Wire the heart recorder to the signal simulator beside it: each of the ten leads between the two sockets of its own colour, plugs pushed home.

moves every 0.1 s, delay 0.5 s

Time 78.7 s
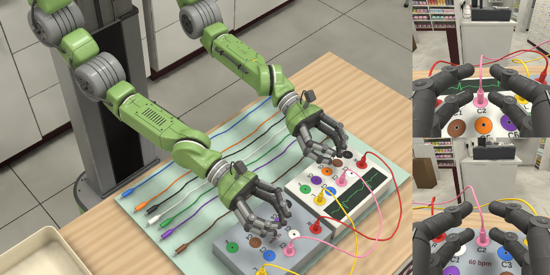C549 R536738396572521434433500426017t519483646i518516646m482517646r482483647e433717489 L574738444555521420418500443017t518517647i518484646m482483647r482517646e495725559

R462486513518502519500 L494486533521498515500
R453489515519498521500 L494489541524502516500
R450496517519491521500 L494496544524508515500
R453504516516484520500 L494503541522516513500
R459509515513478518500 L494508536519521510500
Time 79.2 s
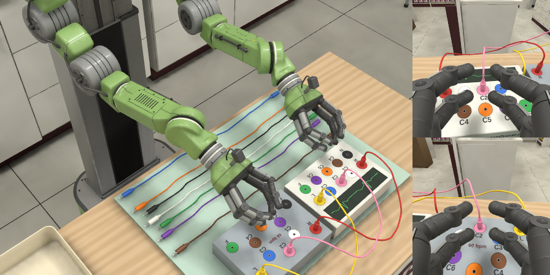C549 R528733400565545439432500427017t519483646i518516646m482517646r482483647e430712491 L571733451552545427418500442017t518517647i518484646m482483647r482517646e495721559

R464513514510475516500 L494512532518524508500
R467513513508474515500 L493514530517526506500
R468515514506473515500 L493515529515527504500
R469515515504472514500 L492515528514527503500
R470516515502471513500 L491516527514528501500
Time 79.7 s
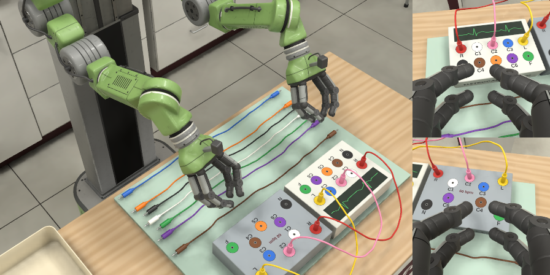C549 R504732409552579467447500415017t519483646i518516646m482517646r482483647e426703488 L567732472527579444409501458017t518517647i518484646m482483647r482517646e500712558

R471516515501471513500 L490516526513528500500
R471517516500472513500 L490516526513528498500
R471517517499472513500 L489516527513527497500
R470518519498472513500e497498507 L488518529512527496500
R468518520497472512500 L486518530512527495500
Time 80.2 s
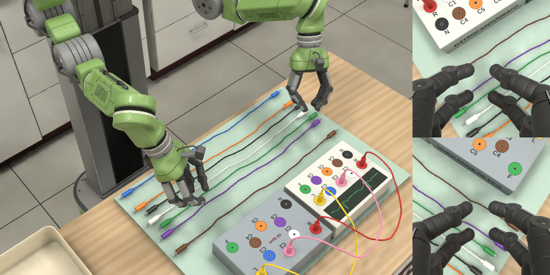C549 R489739415541591494486499401017t519483646i518516646m482517646r482483647e424699484 L563739485501591459400501498017t518517647i518484646m482483647r482516646e506707557

R466518522495473512500 L485518532511527494500
R465520524494474511500 L483519534510526493500
R465520526495479509500 L481519535508521494500
R467519527496485506500 L479519534506514495500
R474515524 L480516528
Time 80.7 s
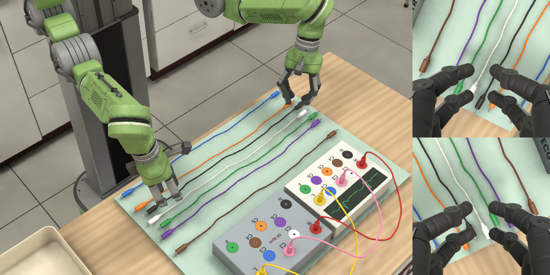C549 R474748424519598507536499407017t519483646i518516646m482517646r482483647e422699487 L558748500492598482411501546017t518517647i518484646m482483647r482516646e504707559

R481510519 L484511520
R490505510500501501500 L491505510
hold
hold
hold
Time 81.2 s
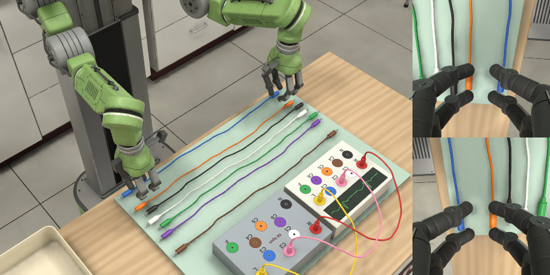C549 R455759437502600501567499426017t519483646i518516646m482517646r482483647e414706502 L548759518499600498433501575017t518517647i518484646m482483647r482516646e492714569

L499500501
hold
R499502502 L498502502
R500507502500502500500 L499507501501501500500
R501511501 L499511500
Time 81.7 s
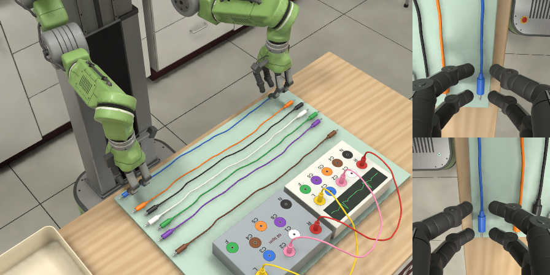C549 R453760440501600501567500426017t519483646i518516646m482517646r482483647e412706504 L546760520499600499433500574017t518517647i518484646m482483647r482516646e490715571

R500512500 L500512499500501500500
R500511500 L500511500
R499511502 L500509501
R499507502 L499507502
hold
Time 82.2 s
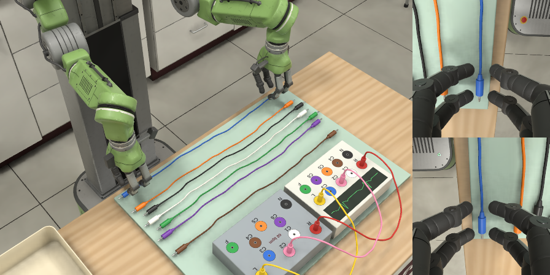C549 R453762440501600501566500425017t519483646i518516646m482517646r482483647e412707504 L545762521499600499434500575017t518517647i518484646m482483647r482516646e489716571

R499503501
hold
Rm500499500
Rm500499501 Lm500501501r500501501
hold
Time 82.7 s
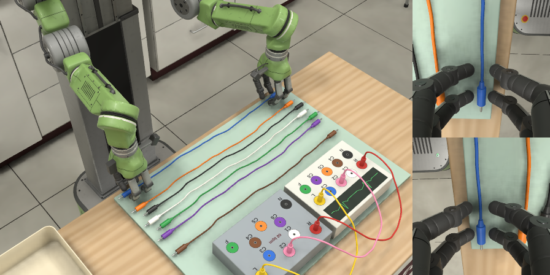C549 R453766440501600501565500424017t519483646i518516646m482518646r482484646e412709505 L546766520499600499434500575017t518517647i518484646m482483646r482516646e489717571

Rt500504500i500495500m500496500r500504500 Lt500495500i500505500m500504500r500496500
Rm500495500 Lm500505500
Rt500504500 Lt500495500i500505500m500505500r500495500
Rt500504500i500495500m500494500r500505500 Lt500495500i500505500m500506500r500495500
Rt500504500i500495500r500505500 Lt500495500i500505500m500506500r500495500
Rt500504500i500495500m500495500r500499500 Lt500495500i500505500m500506500r500501500
Rt500504500i500495500m500494500r500499500 Lt500495500i500505500m500507500r500501500
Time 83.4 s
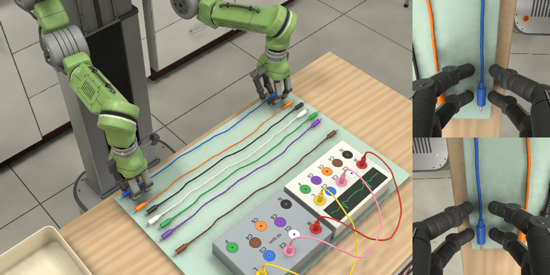C549 R453766440501600501565500424010t519486646i518513647m482516647r482485647e412709505 L546766520500600499434501575009t518513647i518488647m482484647r482515647e489717571

Rt500504500i500495500r500498500 Lt500495500i500506500
Rt500504500i500495500m500493499 Lt500494499i500507499m500508499
Rt500505500i500494499m500493499 Lt500493499i500508499m500508499
Rt500506500i500493499m500492499 Lt500497499i500504499m500509499
Rt500507499 Li500504498
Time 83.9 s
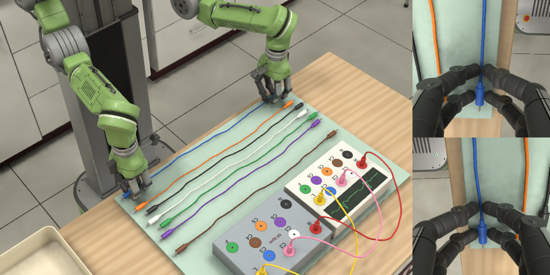C549 R454766439502600500566499425000t519491646i518507647m482514647r482487647e412709505 L546766520500600499434501575000t518507647i518492647m482486648r482513647e489717571

Rt500502499i500497499m500492499 Lt500492497i500510496m500507497r500494498
Rt500506498i500491497m500495498r500505499 Lt500489495i500515493m500512494r500488496
Rt500510496i500486494m500491496r500511497 Lt500488495
Rt500511495i500485493m500489495r500512496 Lr500489496
hold
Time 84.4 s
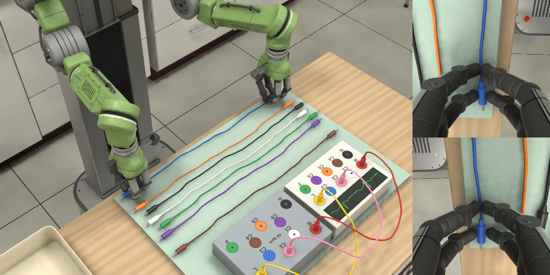C549 R453766439502600500566499425000t519494648i518507649m482510648r482486647e412709505 L546766520500600498434501575000t518506649i518493649m482490648r482514647e489717571

Ri500484493r500511496
hold
hold
hold
hold
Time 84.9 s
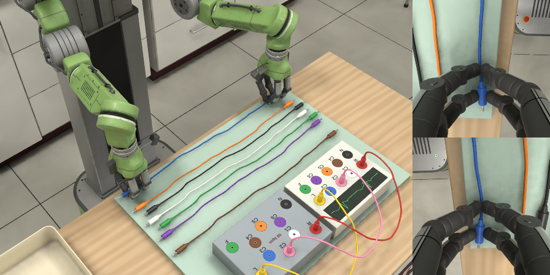C549 R453766439502600501565499424000t519495648i518507648m482509647r482487647e412709505 L546766520499600498434501575000t518505648i518492648m482491647r482513647e489717571

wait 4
R498501503 L497501502
R499494504 L496494501
R500487504 L496487500
R501482503 L497482499
R500486502 L498486500
R500493501
R500498501
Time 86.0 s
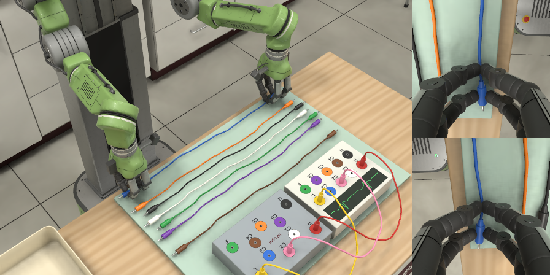C549 R453766440502600501565500424000t519495648i518506648m482509647r482487647e412708505 L545766520499600499434500575000t518505648i518493648m482491647r482513647e489717571

hold
hold
L499499501
hold
R499500500
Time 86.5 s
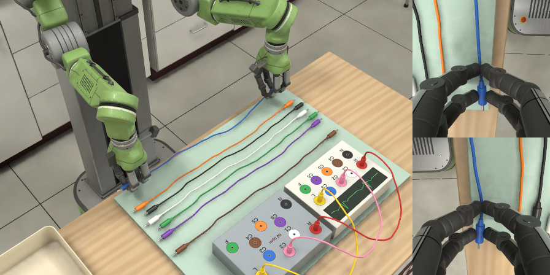C549 R454760441501600501565500424000t519495648i518506648m482509647r482487647e412706505 L545760520499600499434500575000t518505648i518493648m482491647r482513647e489714571

hold
hold
hold
R506494496500503500500 L503494494500497500500
R513487490500507500500 L507487485500494500500
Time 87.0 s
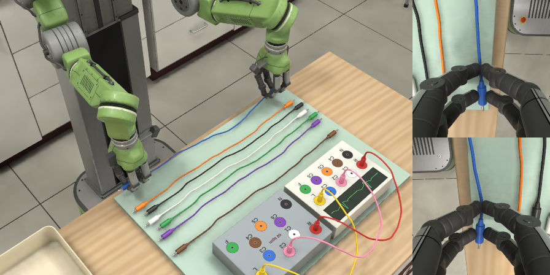C549 R454760441501600501565500424000t519495648i518506648m482509647r482487647e412706505 L545760520499600499434500575000t518505648i518493648m482491647r482513647e489714571

R524477480500512500500 L513477473500489500500
R532471473500517499500e524486467 L518471463499484501500
R538467467501522496500 L522468457497479502500
R540469465502525494500 L524468454494476503500e533477467
R539470465503527492500 L524470455492475504500
R538471466502527490500 L523471456490474503500
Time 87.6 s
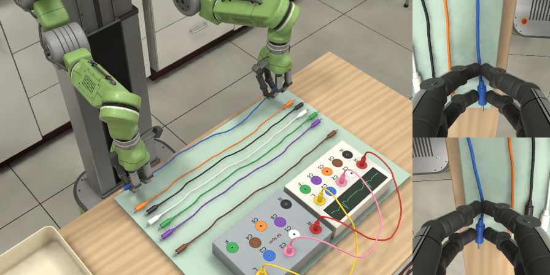C549 R459756436501600502558501419000t519495648i518506648m482509647r482487647e416703499 L547756514499600499428500569000t518505648i518493648m482491647r482513647e494711566

R536473466501527489500 L522473459489474503500
R535475468500527488500 L521475461489474502500
R534476469498528488500 L520477462488474501500
R533478469497527488500 L519478462488474499500
R534479470496527488500 L519479462487474498500
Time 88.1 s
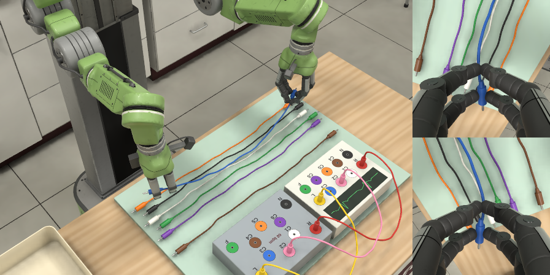C549 R480740418512599503519501402000t519495648i518506648m482509647r482487647e429692480 L560740490495599489406499534000t518505648i518493648m482491647r482513647e509698550

R534480471495527487500e513499489 L518480462487474498500e503497493
R534482472494526487500 L517482461486474496500
R535483473492526486500 L515483460485475495500
R536485475489524485500 L511486457483477492500
R537492479486522484500 L507491457482480490500
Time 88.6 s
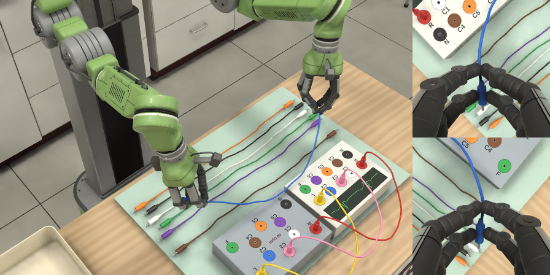C549 R498728402530595491471500404000t519495648i518506648m482509647r482487647e436685470 L571728469503595469401500489000t518505648i518493648m482491647r482513647e517692542

R537501486483516482500 L500501456479486487500
R535510492480510481500e502519511 L493510458477492485500e480537501
R527520499479503480500 L487520465475499484500
R520524504477499479500 L485524474474503483500
R511529508476498478500 L486529485474503482500
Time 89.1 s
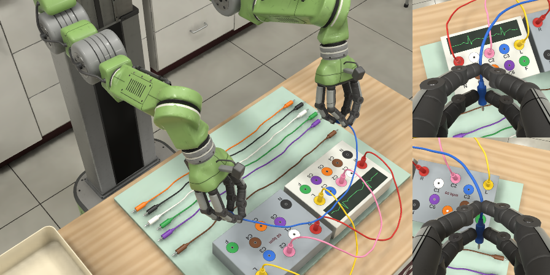C549 R517721387542583463433500425000t519495648i518506648m482509647r482487647e443686469 L578721447528583451413500450000t518505648i518493648m482491647r482513647e515693536

R505529507476499479500 L489530493474502482500
R498531507477500479500 L492531501474501483500
R495530507478500480500 L494530507475500484500
R493525507482499484500 L495524508480500486500
R494517506487499488500 L495518507486501490500
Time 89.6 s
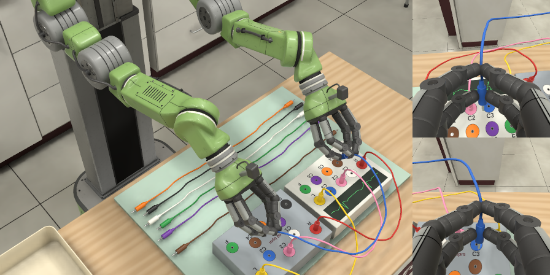C549 R531728385560551439428501430000t519495648i518506648m482509647r482487647e439703480 L575728430546552427416499446000t518505648i518493648m482491647r482513647e504712541

R495508504493500493500 L497509505492500494500
hold
hold
R499500502499500500500
hold
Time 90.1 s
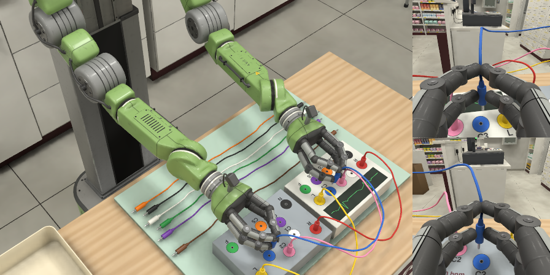C549 R531740387570505429429500430000t519495648i518506648m482509647r482487647e434717485 L572740430552505415415499448000t518505648i518493648m482491647r482513647e499723548

hold
hold
hold
hold
R499503502497500503500 L498503501501500497500
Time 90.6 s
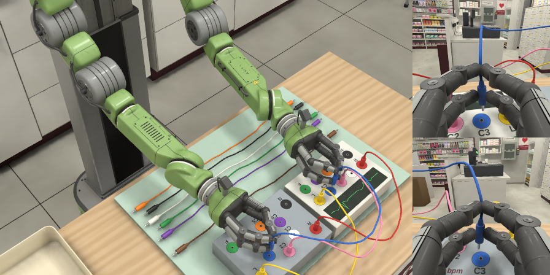C549 R530741387570501429429500430000t519495648i518506648m482509647r482487647e434718485 L572741431552502415415500448000t518505648i518493648m482491647r482513647e499724549

R500507502494500505500 L498508500502500494500
R500509502495500505500 L498510500502500494500
R500508502497500503500 L499509500502500496500
R499508502 L499507501
R499507501 L499506501
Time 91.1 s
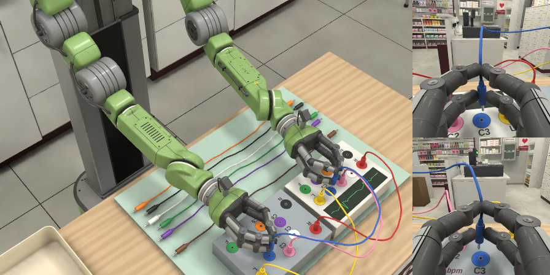C549 R530742387570501429429498430000t519495648i518506648m482509647r482487647e434718485 L572742431552502415415501448000t518505648i518493648m482491647r482513647e499724549

L499503501
L499501501
hold
hold
hold
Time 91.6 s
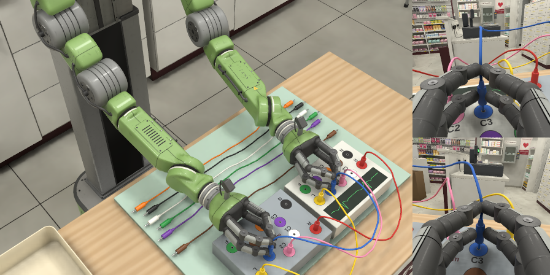C549 R531746388570501429429491430000t519495648i518506648m482509647r482487647e435719484 L571747430552501415415508448000t518505648i518493648m482491647r482513647e500724547

hold
hold
hold
R500503501 L499503501
R500506501 L500506501
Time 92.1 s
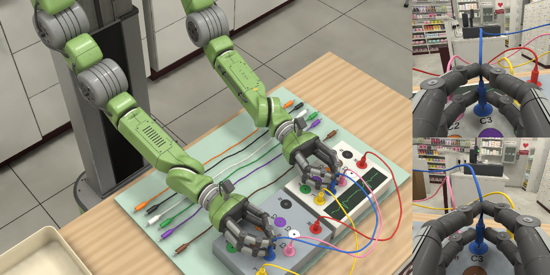C549 R530747388570501429429491430000t519495648i518506648m482509647r482487647e435719484 L571747430552501415415508448000t518505648i518493648m482491647r482513647e500724547

R499508501 L500508501
R499509501 L500509501
R499508501500500501500 L499506500
hold
hold
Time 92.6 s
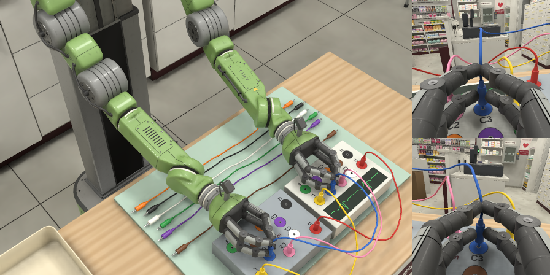C549 R531747388570501429429491430000t519495648i518506648m482509647r482487647e436719484 L571747430552500415415508448000t518505648i518493648m482491647r482513647e500724547

hold
R499502501t500508496i500487494m500491495r500509496 L500503501t500492495i500513494m500510495r500491496
R499500501500500500500t500500498i500496496m500497497r500504498 L499501501500500500500t500500497i500504496m500503497r500496498
Rt500491499i500507498m500505499r500499499 L499500501t500508498i500494498m500496499r500502499
R499499500t500489499i500511499m500507500r500497500 Lt500511499i500490499m500493500r500504500
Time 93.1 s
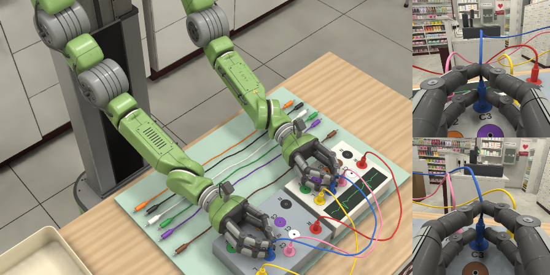C549 R530748388570500429429491430000t519495648i518506648m482509647r482487647e436719483 L571748430553500415415508448000t518505648i518493648m482491647r482512647e500724546

R500495500503500499500t500489500i500512499m500508500r500497500 L500495500500500502500t500511500i500489500m500493500
R502488499505500498500t500495500i500508500m500505500r500497500 L501488498499500504500t500506500i500493500m500495500
R503485499506500497500i500503500m500502500r500499500 L501484498499500505500t500501500i500498500
R502487499505500498500 L501485498499500505500m500495501
R501492500504500498500i500499500 L501489498499500504500
